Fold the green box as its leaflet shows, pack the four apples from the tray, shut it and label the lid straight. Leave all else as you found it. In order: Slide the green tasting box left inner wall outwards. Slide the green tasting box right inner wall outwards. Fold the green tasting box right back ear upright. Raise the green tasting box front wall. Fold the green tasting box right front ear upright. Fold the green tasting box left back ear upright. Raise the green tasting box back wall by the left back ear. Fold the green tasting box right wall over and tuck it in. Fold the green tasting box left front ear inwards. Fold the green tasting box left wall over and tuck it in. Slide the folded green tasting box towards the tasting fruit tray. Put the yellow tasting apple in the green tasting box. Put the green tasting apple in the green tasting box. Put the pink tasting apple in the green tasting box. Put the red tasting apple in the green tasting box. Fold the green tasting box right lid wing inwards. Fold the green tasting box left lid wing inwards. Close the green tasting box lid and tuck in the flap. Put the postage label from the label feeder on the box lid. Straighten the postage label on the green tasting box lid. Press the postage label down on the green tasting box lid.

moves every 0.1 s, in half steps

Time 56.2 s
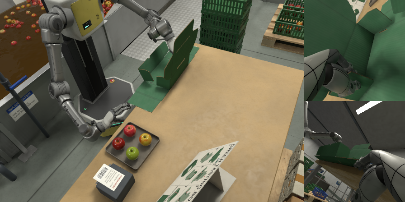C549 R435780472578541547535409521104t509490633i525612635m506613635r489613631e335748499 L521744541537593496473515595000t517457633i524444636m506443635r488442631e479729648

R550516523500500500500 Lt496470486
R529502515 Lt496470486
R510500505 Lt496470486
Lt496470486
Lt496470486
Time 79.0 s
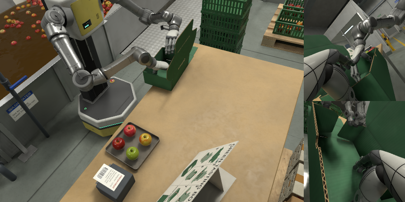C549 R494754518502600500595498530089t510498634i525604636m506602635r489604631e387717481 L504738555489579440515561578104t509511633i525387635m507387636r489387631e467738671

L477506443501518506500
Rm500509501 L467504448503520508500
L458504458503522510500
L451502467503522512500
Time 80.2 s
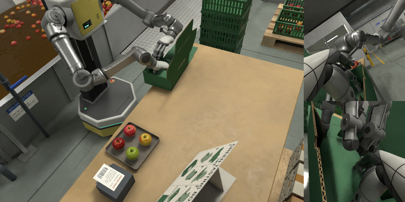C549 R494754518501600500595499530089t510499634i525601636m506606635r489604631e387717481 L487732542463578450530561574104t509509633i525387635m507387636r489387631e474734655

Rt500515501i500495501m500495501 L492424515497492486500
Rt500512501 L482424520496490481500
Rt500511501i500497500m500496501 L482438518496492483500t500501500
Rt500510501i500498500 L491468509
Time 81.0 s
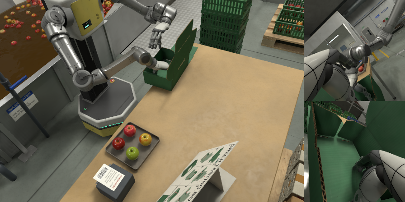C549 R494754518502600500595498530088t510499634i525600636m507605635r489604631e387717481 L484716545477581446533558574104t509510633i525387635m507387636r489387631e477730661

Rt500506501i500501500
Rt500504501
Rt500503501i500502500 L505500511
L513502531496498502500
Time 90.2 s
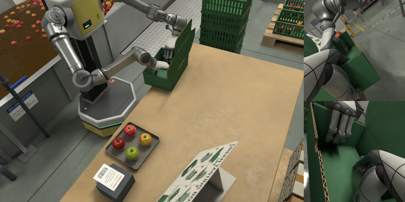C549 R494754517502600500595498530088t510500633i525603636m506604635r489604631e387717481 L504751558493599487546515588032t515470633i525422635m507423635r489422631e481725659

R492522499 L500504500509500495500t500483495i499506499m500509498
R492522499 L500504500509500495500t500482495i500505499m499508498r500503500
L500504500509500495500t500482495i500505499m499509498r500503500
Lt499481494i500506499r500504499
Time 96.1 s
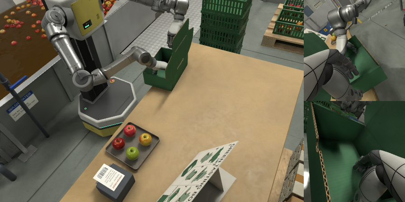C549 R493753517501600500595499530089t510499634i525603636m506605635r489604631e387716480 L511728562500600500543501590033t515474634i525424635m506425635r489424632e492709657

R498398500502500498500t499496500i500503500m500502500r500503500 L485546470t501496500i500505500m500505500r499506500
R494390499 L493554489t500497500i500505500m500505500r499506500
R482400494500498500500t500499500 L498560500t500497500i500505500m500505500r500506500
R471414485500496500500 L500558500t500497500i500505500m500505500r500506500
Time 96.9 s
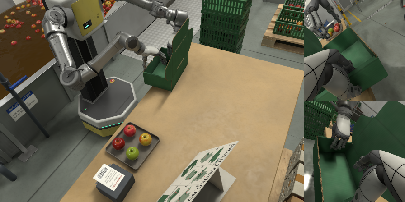C549 R479720509504600502593496536095t510496634i525606636m507606635r489607631e378700467 L510743558500600500543500590012t516466634i525438636m506438635r489439632e488716655

R411468447502486498500 Lt501496501i500506500m500505500r500506499
R411470449502488498500 Lt500501500i500506499m500505500r500501499
R411468449502486498500 Lt500496499i499503499m500501500r500501500
R416470451500486500500 L500500502t501488496i498506497m500501498r500502499
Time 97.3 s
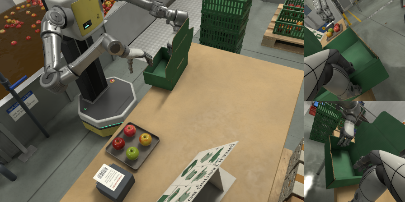C549 R461714499506600503589493545095t510496634i525606636m507606635r489607631e357695460 L510743558500600500543500590007t516466635i525443636m506442636r488442631e488716655

R447480471500492500500 Lt502480493i498509496m500503497
R479492490 Lt502479493i498510496m500504498r500503499
Lt502480493i498511495m500505498
Lt502481493
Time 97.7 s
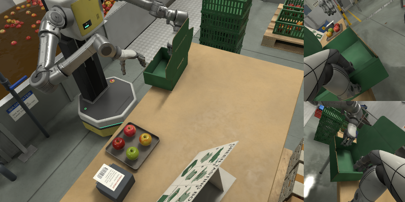C549 R454711495506600503587493549095t510496634i525606636m507606635r489607631e350691458 L510743558500600500543500590005t516463634i525443635m507442635r488442632e488716655

R498500502 Lt502481494r500504498
Lt502481493i497511496
R496498502 L498498504t502481493
R496498502 Lt502481493r501503499
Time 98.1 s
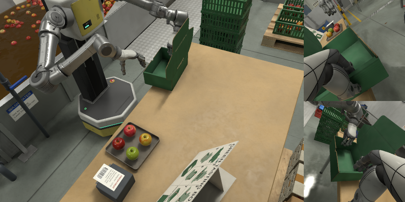C549 R454711495506600503587493548095t510496634i525606636m507606635r489607631e350691458 L510743558500600500544500590004t516463634i525443636m507442635r488442631e488716655

R496500502 L498498504t502481493
Lt501481493
Lt501481493
Lt501481493
Lt501481493
L496498504t501481493 B502499501
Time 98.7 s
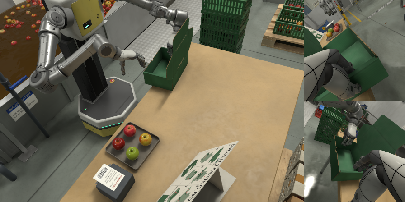C549 R454712494506600503587493548095t510496634i525606636m507606635r489607631e350691458 L510743558500600500544500590004t516463634i525443636m507442635r489442631e488716655

L493498505t501481493 B504498502
L491498505500502500500t501481493 B506497503
L489500505t501481493 B507497504
L485498509t501481493 B509496505
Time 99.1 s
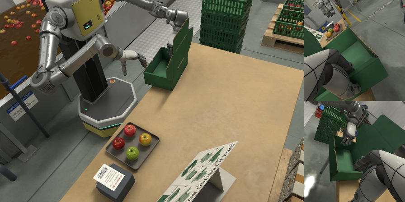C549 R456712493506600503587493549095t510496634i525606636m507606635r489607631e352691456 L510743558500600500544500590004t516463634i525443636m507442635r489442631e488716655

L481498510500502500500t501481493 B510495505
L479498512t501481493 B511494506
L479500510500502500500t501481493 B513493507
L479498512500504500500t501481493 B514493507
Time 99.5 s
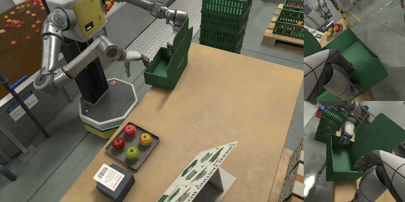C549 R461712491506600503586493551095t510496634i525606636m507606635r489607631e358691452 L510743558500600500543500590004t516463634i525443636m507442635r489442631e489718656

L477498512t501481493 B514493507
L475498512500504500500t501481493e491512507 B515493508
L475498514t501481493r500504498 B515493508
L477498514500502500500t501481493 B515493508
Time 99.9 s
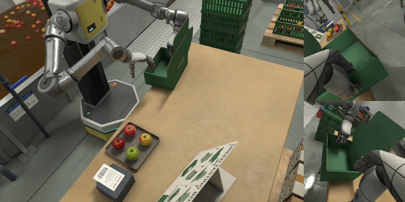C549 R467712487506600504585493553095t510496634i525606636m507606635r489607631e365691446 L510743558500600499544500590004t516463634i525442636m507442635r489442631e491720655

L477498512500502500500t501481493m499504498 B514493507
L477498512500504500500t501481493r500503499 B514493507
L479498512t501481493 B513493507
L481498510500502500500t501481493 B512494507
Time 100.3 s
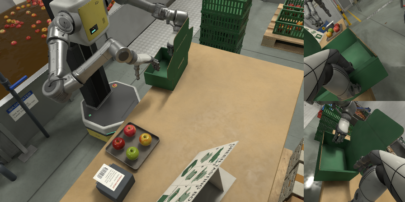C549 R473712484506600504584493554095t510496634i525606636m507606635r489607631e372691441 L510743558500600500544500590004t516463634i524442636m506442635r489442631e492721656

L483498510500502500500t501481493 B511495506
L483498508t501481493 B509496505
L487500507500502500500t501481493 B507496504
L489498505t501481493 B506497503
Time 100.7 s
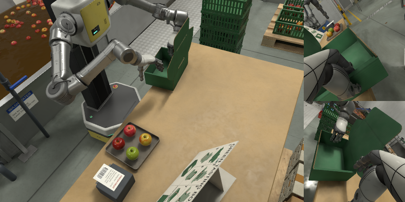C549 R478712482505600504583493556095t510496634i525606636m507606635r489607631e377691437 L510743558500600500543500590004t516463634i524443636m506442635r489443631e493721656

L491498505t500481494 B504498502
Lt500481494
Lt500481494
Lt500481493r500504498
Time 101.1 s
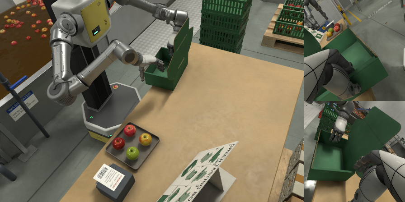C549 R479712482505600504583493556095t510496634i525606636m507606635r489607631e378691436 L510743558500600500543500590005t516463634i524442636m506442635r489443631e493721656

Lt500481493
Lt500481493
Lt500481493r500503499
Lt500481493
Lt500481493
Lt500481494i498511496
Lt500481494
Lt500481493
Lt500481493m500503499
R498496502 Lt500481493r500504498
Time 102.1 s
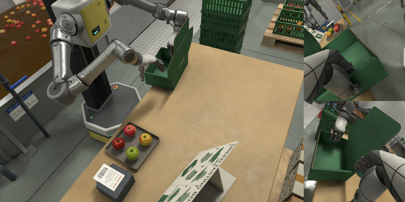C549 R479712482506600504583493556095t510496634i525606636m507606635r489607631e378691436 L510743558500600500543500590005t516463634i524442636m506442635r489443631e493721656

R498492502 Lt500481493
R498488502e504492500 Lt500481493m500504498e496494498
R500484502e504486502 L498500502t499481493e494490497
R500482502e504484502 Lt499481493r500503499e494488499
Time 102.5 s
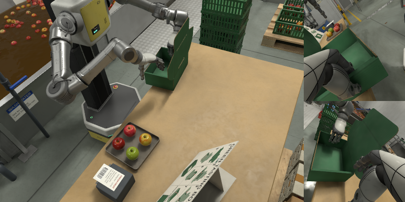C549 R479709482506600504583493556095t510496634i525606636m507606635r489607631e378689436 L510743558500600500543500590005t516463634i524442636m506442635r489443631e492720656

R498480502e504482500 Lt499481493e494490499
R498474502e504478500 Lt499481493e492488497
R498470502e504474500 Lt499481493r500504498e490484497
R498468502e504472502 Lt499481493e490482499
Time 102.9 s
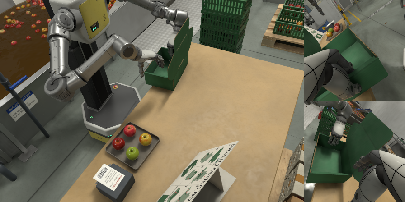C549 R479704482505600504583493556095t510496634i525606636m507606635r489607631e378685436 L510743558500600500543500590004t516463634i524442636m506442635r489443631e491718656

R498466502e504468500 Lt499481493e490480499
R500464502e504466500 Lt499481493r500503499e488478499
R500460502e504462500 L500500502t499481493e488476497
R498458502e504462500 Lt499481493e488474497
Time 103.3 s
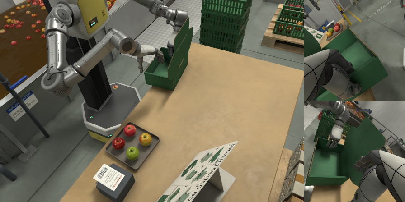C549 R479696482506600504583493556095t510496634i525606636m507606635r489607631e378677436 L510743558500600500543500590004t516463634i524442636m506442635r488443631e488713656

R498456502e504460500 Lt499481493e488474497
R498454502e504460500 Lt499481494m500503499e486474497
R498452502e504458500 Lt499481494e486474495
R498452502e506456501 Lt498481493e486472495
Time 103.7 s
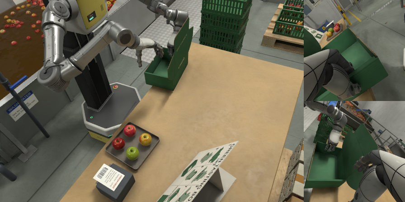C549 R479687482506600504583493556095t510496634i525606636m507606635r489607631e378668436 L510743558500600500543500590005t516463634i524442636m506442635r488443631e485707656

R500452502e506456501 Lt498481493e488470495
R500452502e506456501 Lt498481493e488470495
R498450502e506456501 Lt498481493e489470493
R498450502e504456500 Lt498481493e489470493
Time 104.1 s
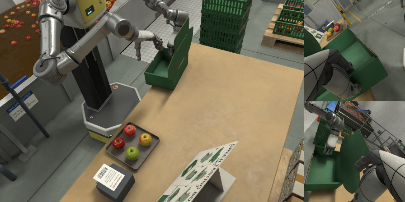C549 R479676482506600504583493556095t510496634i525606636m507606635r489607631e379658436 L510743558500600500543500590005t516463634i524442636m506442635r488443631e483701656

R498454502e504458500 Lt498481493e489470493
R498458502e504460500 Lt498481493e489470493
R498456502e504460500 Lt498481493e489470491
R500456502e506458501 Lt498482493e489470491
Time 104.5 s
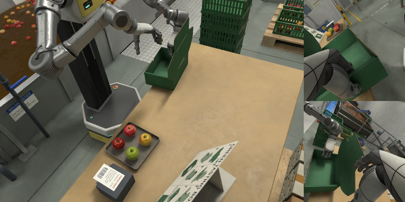C549 R479667482506600504583493556095t510496634i525606636m507606635r489607631e379649436 L510743558500600500543500590005t516463634i524442636m506442635r488443631e480695655

R500456502e506460501 Lt498481493e491470489
R498458502e504460500 Lt498481493e491470489
R498460502e504462502 Lt498481494i499510496e491470489
R498464502e504464502 Lt498481494e491468487
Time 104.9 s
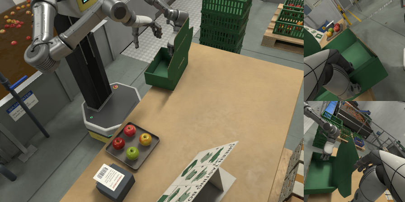C549 R479659482506600504583493556095t510496634i525606636m507606635r489607631e379640436 L510743558500600500543500590005t516463634i525443636m506442635r488443631e478688654

R500468502e502466502 Lt498481494e491468487
R500470502e504470502 Lt498481493i498509496e493472487
R498472502e504474500 Lt498481493e495478489
R498474504e504480500 L498498502t497481493e497484490
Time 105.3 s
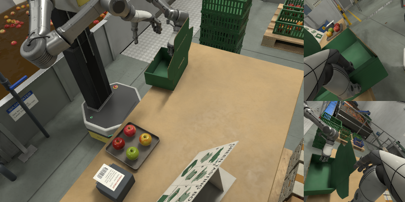C549 R479654482505600504583493556095t510496634i525606636m507606635r489607631e378634436 L510743558500600500543500590004t516463634i526442636m506442635r488443631e476683652

R498478504e506482501 Lt497482493e499486492
R500482502e506486501 Lt497482493r500504498e499488492
R500486502e504490500 Lt497482493
R498490502 Lt497481493
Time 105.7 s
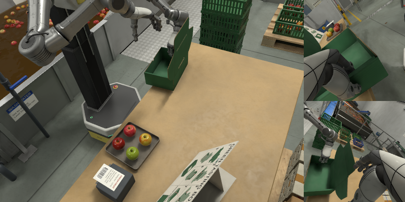C549 R479651482506600504583493556095t510496634i525606636m507606635r489607631e378630436 L510743558500600500543500590005t516463634i526442636m506442635r488443631e475680651

Lt497481494r500503499
Lt497481494
Lt497481494
Lt497481493
Lt497481493
Lt497481493
Lt497482493 B504499496
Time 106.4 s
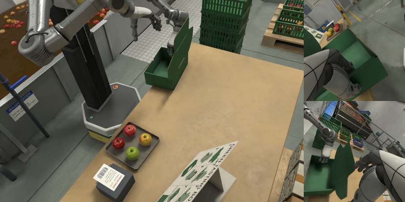C549 R479650482506600504583493556095t510496634i525606636m507606635r489607631e378630436 L510743558500600500543500590005t516463634i526442636m506442635r488443631e475680651

Lt497482493 B512498488
R500498500 Lt497482493 B522496477
Lt497481493 B532494467
Lt497481493 B540492459
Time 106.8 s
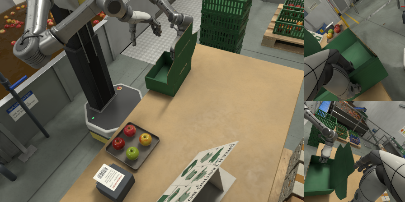C549 R479650468506600503587493550095t510496634i525606636m507606635r489607631e376630431 L515743542500600499550501587005t516463634i526442636m506442635r488443631e486680639

Lt497482493r501504498 B545491453
Lt497482494 B548491450
Lt497482494 B549490449
Lt497481494r500503499 B548490450
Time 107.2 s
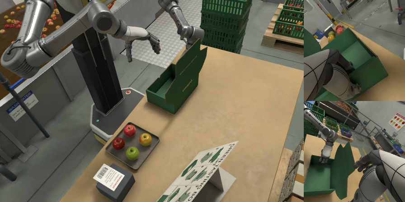C549 R476650441506600502593493536095t510496634i525606636m507606635r489607631e369630420 L523743508500600499562500578005t516463634i526443636m506442635r489443631e507680611

Lt497481494 B544491454
Lt497481493 B538493460
Lt497481493 B531494468
Lt497481493 B522496477
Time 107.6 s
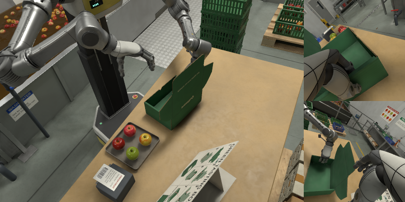C549 R471650420506600502596493526095t510496634i525606636m507606635r489607631e361630411 L525743482500600500570500571005t516463634i526442636m506442635r489443631e521680584

Lt497482493r500504498 B511498488
Lt497482493
Lt497482493
Lt497481494r500503499
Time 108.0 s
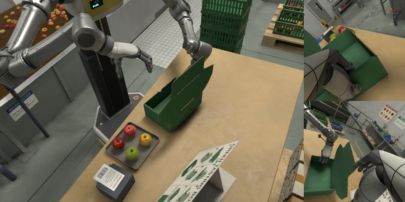C549 R469650419507600502597493525095t510496634i525606636m507606635r489607631e360630409 L525743480500600499571500570005t516463634i526442636m506442635r489443631e524680580

Lt497482494
Lt497482494
Lt497481493
Lt497481493
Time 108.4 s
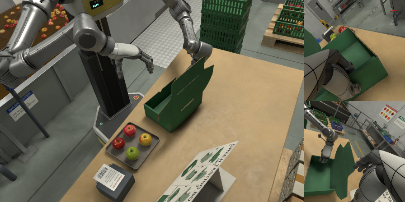C549 R470650418506600502597493525095t510496634i525606636m507606635r489607631e360630409 L525743480500600500571500570005t516463634i526442636m506442635r488443631e524680579

Lt497482493
Lt497482493r500504498
Lt497482493
R500504502t500501500i500498500m500498500r500498500 Lt497487496i498507497m500502499r500503499
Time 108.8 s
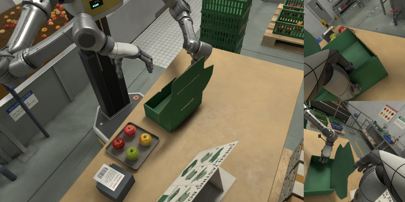C549 R470650418507600502597493525095t510496634i525606636m507606635r489607631e360630409 L525743480500600500571500570005t516463634i526442636m506442635r488443631e524680579

R498524496498504500500t501504500i500495500m500495500r500495500 Lt499496499i499502499m500501500r500501500
R497550490494510497500m500495500r500495500 L500496502t500501500i500499500m500499500r500499500
R496578483492516495500t501503500i500496500m500495500r500495500 L498494502r500499500
R494600479490520495500t501504500i500497500m500496500r500496500 L498486502i500499500m500499500r500499500
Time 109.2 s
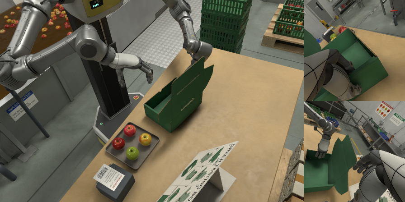C549 R470663415508600498598492517084t510500634i524601636m506600635r489601631e357636412 L525743480500600500571500570008t516465634i526441636m506441635r488442631e524680579

R492612477488522495500t500501500i500499500m500499500 L500456502t500500499i500499500m500498500r500498500
R494614477488524495500t500507500i500496500m500498500 L502426504t500503500i500496500m500496500r500496500
R494612477489524493500t500501500i500499500m500499500 L503406508500498500500t499507500i500490500m500491500r500491500
R494612477488522495500t500503500i500498500m500498500 L508406521500494502500t498509501i500487500m500488500r500488500
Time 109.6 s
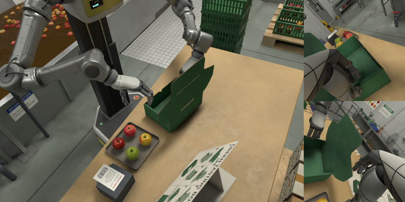C549 R469686409511599489599489501077t511505634i524598636m506598635r489599631e352651420 L525727481501600499570500571020t515470634i526434636m506434635r488435631e527677582

R494614477486522495500t500499500i500501500m500501500 L518418546498486504500t498510501i500487500m500487500r500488500
R496614480486522495500t500499500m500501500 L529430569496480504500t498510500i499489500m500488500r500487500
R495612489488522495500 L534438584496476504500i499492500m500492500r500490500
R496612502488520495500 L535440588498474504500
